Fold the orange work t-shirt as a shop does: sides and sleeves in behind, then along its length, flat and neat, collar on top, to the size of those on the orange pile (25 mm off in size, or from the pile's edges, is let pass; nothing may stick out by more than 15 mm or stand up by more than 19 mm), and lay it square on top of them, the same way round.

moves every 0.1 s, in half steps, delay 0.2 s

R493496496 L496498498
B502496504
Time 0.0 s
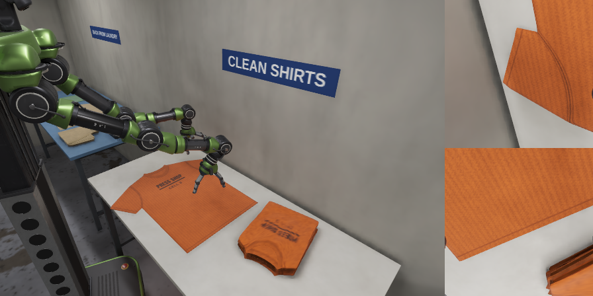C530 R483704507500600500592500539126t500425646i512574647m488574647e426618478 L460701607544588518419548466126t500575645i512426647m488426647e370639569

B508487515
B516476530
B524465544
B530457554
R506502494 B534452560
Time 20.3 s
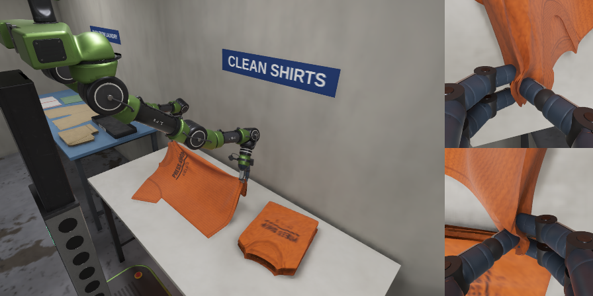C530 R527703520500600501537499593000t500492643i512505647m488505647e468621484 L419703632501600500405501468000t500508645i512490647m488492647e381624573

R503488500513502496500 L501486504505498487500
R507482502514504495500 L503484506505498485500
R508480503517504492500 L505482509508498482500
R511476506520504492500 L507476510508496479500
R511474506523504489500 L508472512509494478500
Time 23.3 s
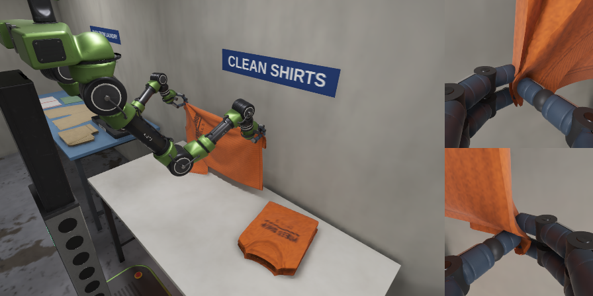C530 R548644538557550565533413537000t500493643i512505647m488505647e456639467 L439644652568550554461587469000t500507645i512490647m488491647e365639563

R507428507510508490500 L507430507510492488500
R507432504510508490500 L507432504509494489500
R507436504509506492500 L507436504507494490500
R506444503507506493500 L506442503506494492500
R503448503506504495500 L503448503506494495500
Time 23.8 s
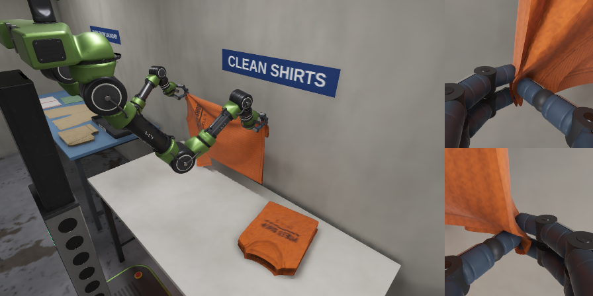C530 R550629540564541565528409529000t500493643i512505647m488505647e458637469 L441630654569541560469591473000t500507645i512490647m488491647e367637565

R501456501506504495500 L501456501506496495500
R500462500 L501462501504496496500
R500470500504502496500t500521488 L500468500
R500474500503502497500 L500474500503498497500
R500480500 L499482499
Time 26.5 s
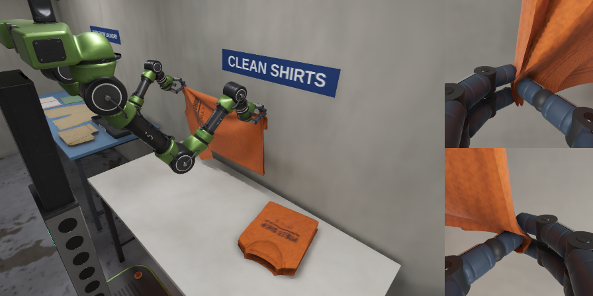C530 R545621535568536564526407525000t500495642i512505647m488505647e455639467 L436621649568537564473593475000t500507645i512490647m488491647e365640563

R456536456497500503500 L456536456497500503500
R457538458 L456538459
R456540459498500504500 L456540459497498503500
R457542461 L457542461
R457544461 L457542461
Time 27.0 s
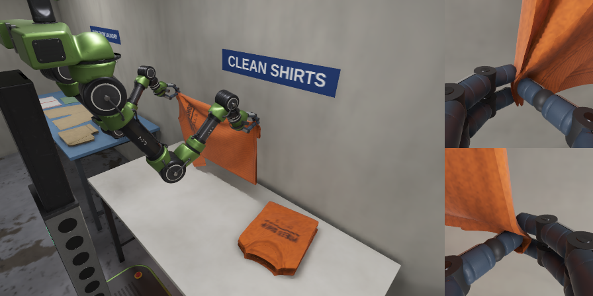C530 R536629527567539563528408527000t500495642i512505647m488505647e446646461 L427629641567539563471592473000t500507645i512490647m488491647e358646554

R459544459499500501500 L457544461499500501500
R459544459 L459544459
R459544459497500503500 L459544459497500503500
R460544461497500503500 L460544461497500503500
R460544461497500503500 L459544462497500503500
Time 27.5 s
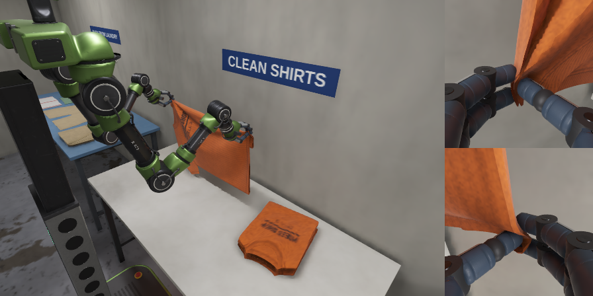C530 R528638519566540563529408527000t500495642i512505647m488505647e436651453 L419638633566541563470591472000t500507645i512490647m488491647e350651544

R460544461497500503500 L460546463497500503500
R460544461497500503500 L459546462497500503500
R460546461497500503500 L460546461497500503500
R461548462497500503500 L460546461497500503500
R461548462497500503500 L461546462497500503500
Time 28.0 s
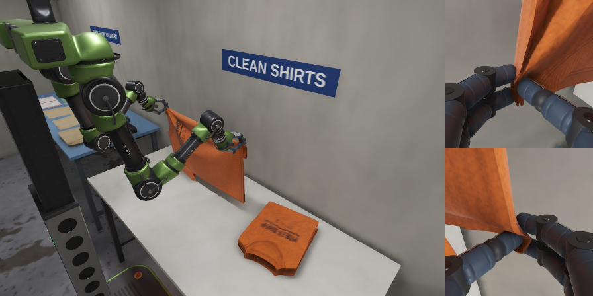C530 R520648512565543562531410529000t500495642i512505647m488505647e425654447 L411648625566543562468590470000t500507645i512490647m488491647e343654533

R461546462497500503500 L460546463497500503500
R460548463496500504500 L461546465497500503500
R460546463 L460548463496500504500
R461548462496500504500 L461548462
R461548462 L461548462496500504500
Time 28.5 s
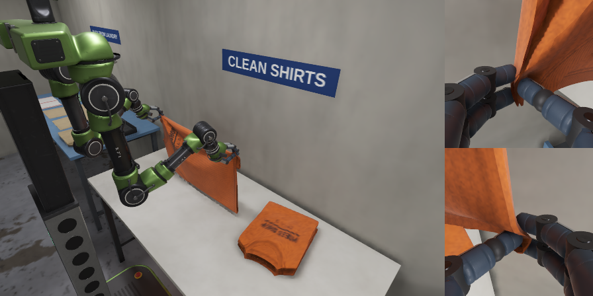C530 R512658504564546561533411532000t500495642i512505647m488505647e414656440 L403658618565546561466589468000t500507645i512490647m488491647e337656522

R463548464496500504500 L461548462
R463548464 L461548465497500503500
R463548464496500504500 L461550465498500504500
R461550462 L461548465497500506500
R461548462496500504500 L463550464
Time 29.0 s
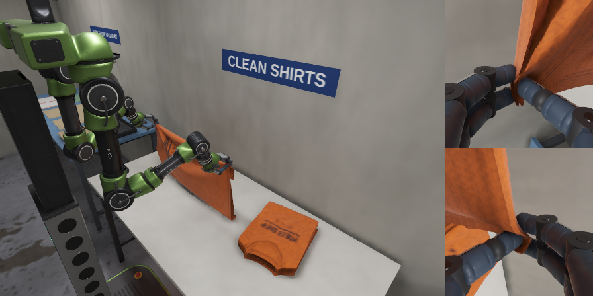C530 R505668497563549560536413534000t500495642i512505647m488505647e403655435 L396668611564549559464587466000t500507645i512490647m488491647e331655511

R461550462 L463548464496500504500
R463548464496502504500 L463548464
R461550465 L460548463496498504500
R463548464496500504500 L460550463
R463548464496500504500 L461550462496500504500
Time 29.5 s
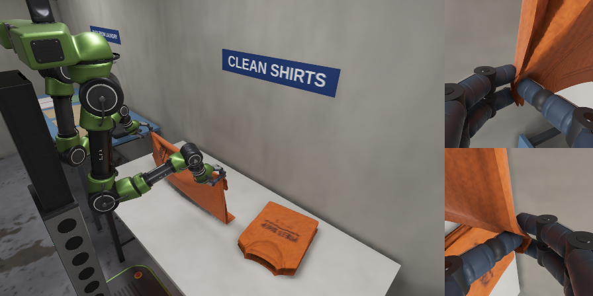C530 R497678490562552559538415536000t500495642i512505647m488505647e392654430 L388678604562552558462585464000t500507645i512490647m488491647e327653501

R461548462 L463548464496500504500
R461548465497500503500 L463548464
R471538472497500503500 L467542468497500503500
R482522484 L477528478
L488512490
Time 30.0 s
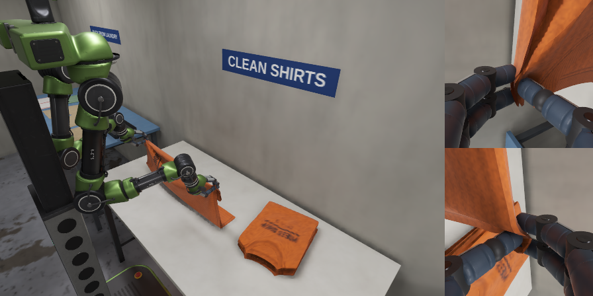C530 R490688483561555558540416538000t500495642i512505647m488505647e383651428 L381688597561555557460583462000t500507645i512490647m488491647e325651491

hold
hold
hold
hold
hold
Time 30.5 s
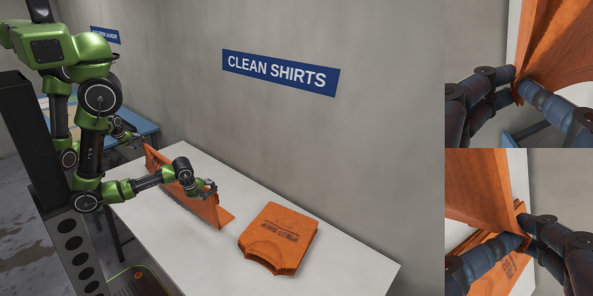C530 R489689483560556557540417538000t500495642i512505647m488505647e382651428 L379690596561556557459583462000t500507645i512490647m488491647e325650489

hold
L500500500
R501500499 L501500501
hold
hold
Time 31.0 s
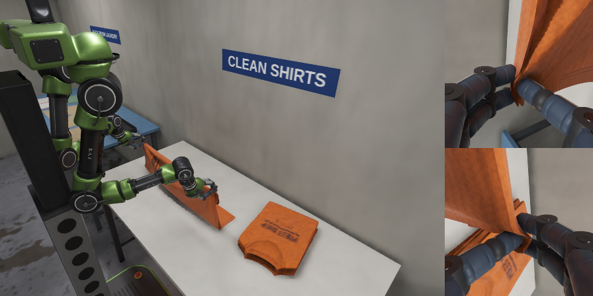C530 R489689483560556557540417538000t500495642i512505647m488505647e382651428 L380690596561556557459583462000t500507645i512490647m488491647e325650490

hold
hold
hold
R500498500
hold
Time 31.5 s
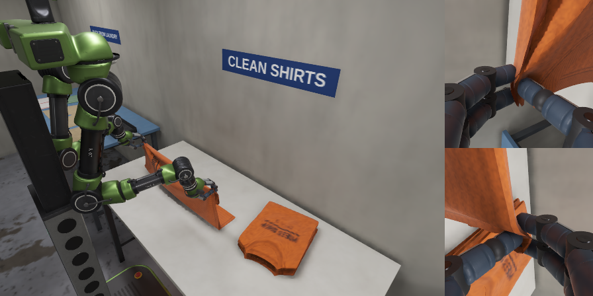C530 R489689483560556557540417538000t500495642i512505647m488505647e382651428 L380690596561556557459583462000t500507645i512490647m488491647e325650490

hold
hold
hold
hold
hold
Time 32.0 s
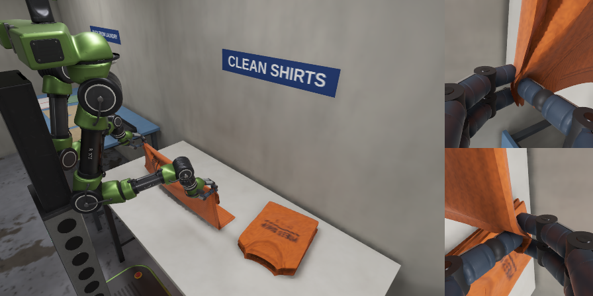C530 R489689483560556557540417538000t500495642i512505647m488505647e382651428 L380690596561556557459583462000t500507645i512490647m488491647e325650490

hold
hold
hold
hold
hold
hold
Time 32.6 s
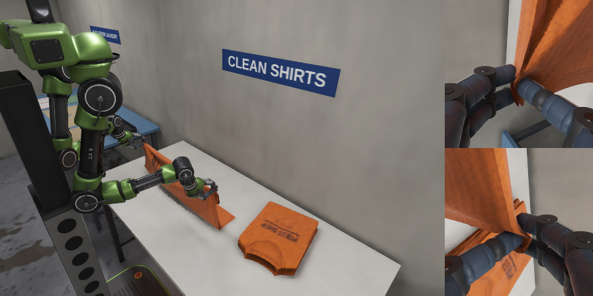C530 R489689483560556557540417538000t500495642i512505647m488505647e382651428 L380690596561556557459583462000t500507645i512490647m488491647e325650490

hold
L499500501
R501500501 L500500503 B498500500
R506500503 L504500504 B497500500
R508498506 L507498507 B495500500
R511498509 L510498510 B493500500
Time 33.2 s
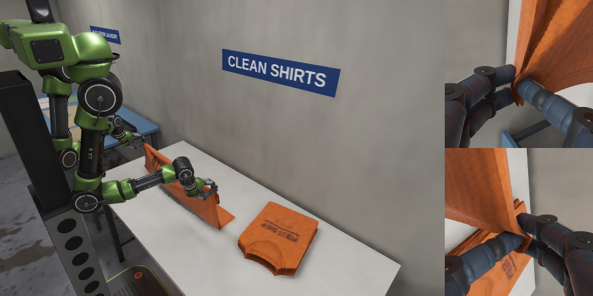C530 R489689483560556557540417538000t500495642i512505647m488505647e382651428 L380690596561556557459583462000t500507645i512490647m488491647e325650490

R514498512 L512498513 B491500500
R514498515 L517498515 B490500500
R519498518 L519498518 B489500500
R522498520 L522498520 B488500500
R525500523 L523498525 B487500500
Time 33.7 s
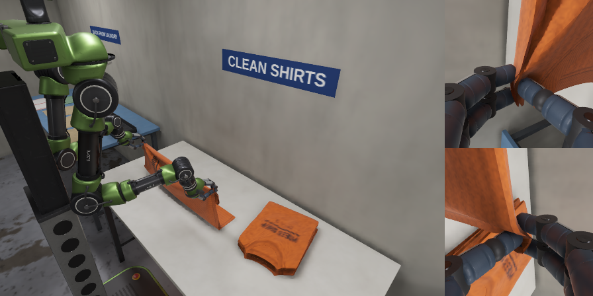C530 R489689482560556557540417538000t500495642i512505647m488505647e382652425 L379690596561556557459583462000t500507645i512490647m488491647e322652491

R526500525 L526498525 B486500500
R528498526 L528498526 B485500500
R528498526 L529498528 B484500500
R530498526 L529498528 B483500500
R532498528 L530498529 B483500500
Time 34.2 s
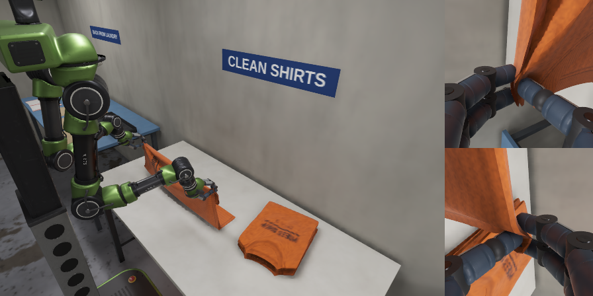C530 R489689482560556557540417538000t500495642i512505647m488505647e384654422 L379690596561556557459583462000t500507645i512490647m488491647e318654492

R532498528 L530498529 B483500501
R532498531 L530498529 B484500501
R530498529 L530498529 B484500500
R530498529 L530498529 B484500500
R530498526 L529498528 B485500500
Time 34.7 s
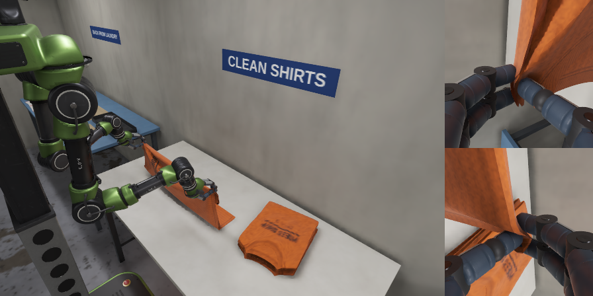C530 R489689483560556557540417538000t500495642i512505647m488505647e386655419 L379690596560556557459583462000t500507645i512490647m488491647e314655494

R528498523 L526498525 B486500500
R526498522 L525500523 B486500500
R523498522 L523498522 B487500500
R521498519 L521498519 B489500500
R518498516 L519498518 B491500500
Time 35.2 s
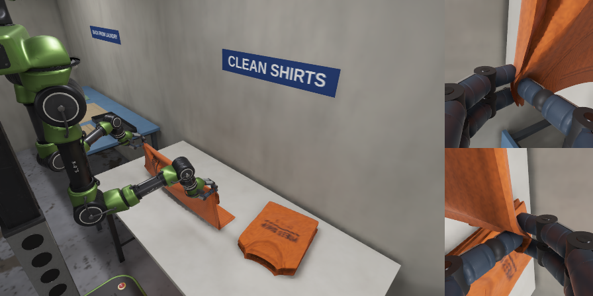C530 R489689483560556557540417538000t500495642i512505647m488505647e387656417 L379690596560556557460583462000t500507645i512490647m488491647e312656496

R517498515 L515500516 B492500500
R514498512 L512498513 B493500500
R510498510 L510498510 B495500500
R505498506 B497500500
hold
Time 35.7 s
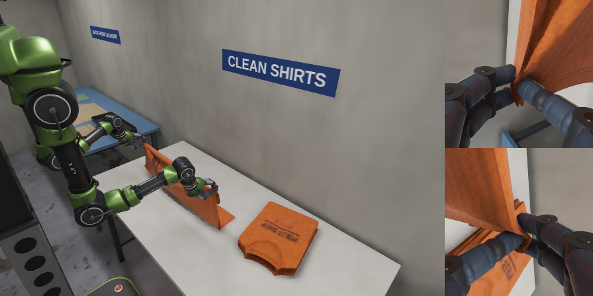C530 R490689483560556557540417538000t500495642i512505647m488505647e388656417 L380690597561556557459583462000t500507645i512490647m488491647e311656497

hold
L500498500
hold
hold
hold
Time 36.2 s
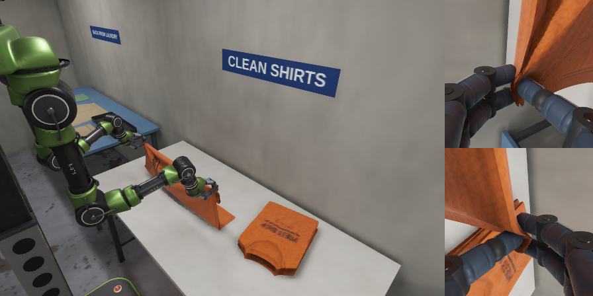C530 R490689484560556557540417538000t500495642i512505647m488505647e389656417 L380690597561556557459583462000t500507645i512490647m488491647e311656497

hold
hold
hold
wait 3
R499498499
hold
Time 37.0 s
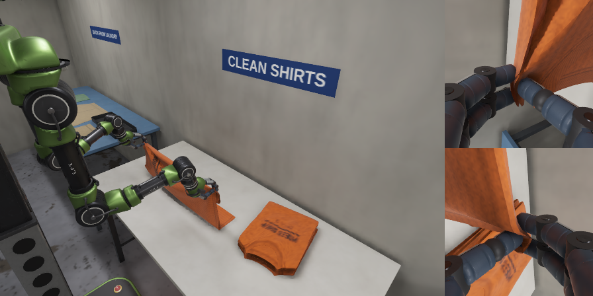C530 R490689484560556557540417538000t500495642i512505647m488505647e388656417 L380690597561556557460583462000t500507645i512490647m488491647e311656497

R497500497 L497500497
R496502496 L496502496
R492508491499500501500 L492506491499500501500
R488512487 L486510488
R482518481497500503500 L481518482497500503500
R475524477496500504500 L475524479496500504500
R470532471494500505500 L470528474496500504500
R466538466494500505500 L466534469496500507500
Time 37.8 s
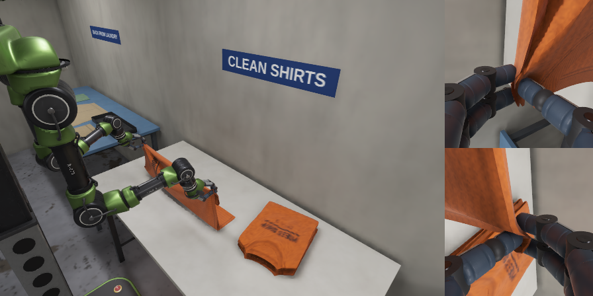C530 R488692482560557557541418539000t500495642i512505647m488505647e386656416 L378693595560557556459582461000t500507645i512490647m488491647e310656495

R464542465496500507500 L464538465496500507500
R464542465496500507500 L464540465494500508500
R463544463494500508500 L464542465493498507500
R463544463493500507500 L463542466493498507500
R463546463493502507500 L463544466493500507500
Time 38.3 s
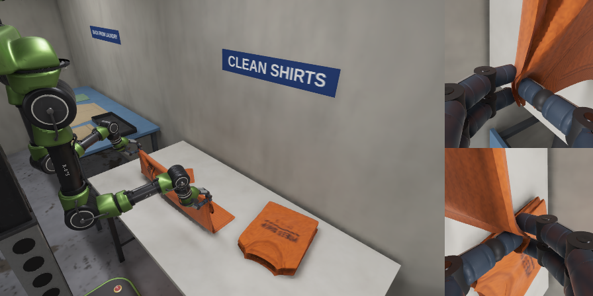C530 R481700475557561555545421542000t500495642i512505647m488505647e380655412 L372700589557562554455579458000t500507645i512490647m488491647e307655489

R464546465493502507500 L463546466493500507500
R464548465491500508500 L464546465493500507500
R466548466491500508500 L464548465491500508500
R466548466491500508500 L466546466493500510500
R466548466493500507500 L464546468493500510500
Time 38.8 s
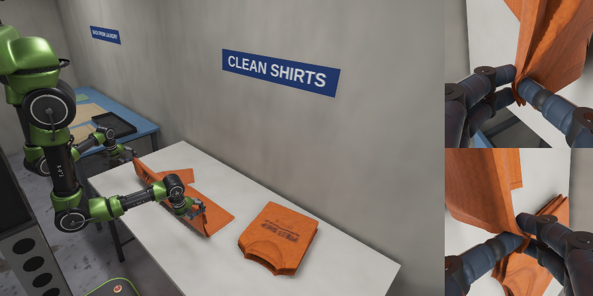C530 R474709469554567551549426546000t500495642i512505647m488505647e375655410 L365710582554567551451574454000t500507645i512490647m488491647e304655484

R464546465493500507500 L463546466494500508500
R461546465494500505500 L463548466494500505500
R461546465494500505500 L463546463494500505500
R464546465494500505500 L463546463494500505500
R463546463494500505500 L463546463
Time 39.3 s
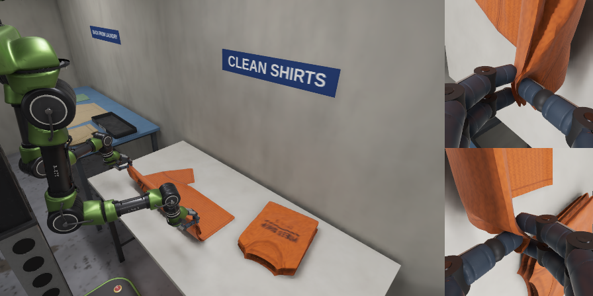C530 R467719462550572548552431550000t500495642i512506647m488505647e370654408 L357719575550572547447569450000t500507645i512490647m488491647e303654480

R464544465496500504500 L463546466496500504500
R463546463496500504500 L461546465496498504500
R463546463496500504500 L461544465496498504500
R463544463496500504500 L463544463497500506500
R463544463496500504500 L463544463497500506500
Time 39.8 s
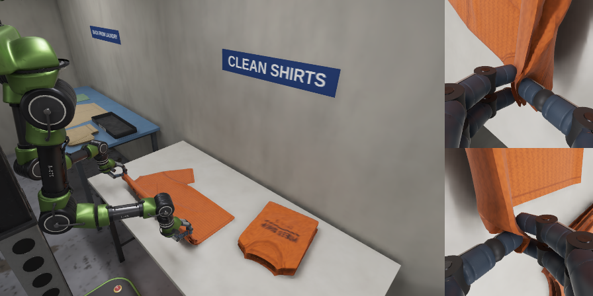C530 R460729455548575545555434552000t500495642i512506647m488505647e365653407 L350729568548575545445566448000t500507645i512490647m488491647e302653475

R463540466496500504500 L466542466496500504500
R467538471 L468538469496500504500
R474530475497500503500 L473532474
R478526480 L477524478
R484518483 L482518484
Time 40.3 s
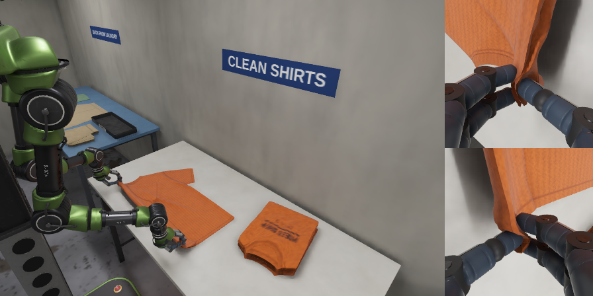C530 R452738448546578543556437554000t500495642i512506647m488505647e361652407 L343738562546578543443563446000t500507645i512490647m488491647e302652471

R488512487 L488512490
hold
hold
L499500499499500501500
hold
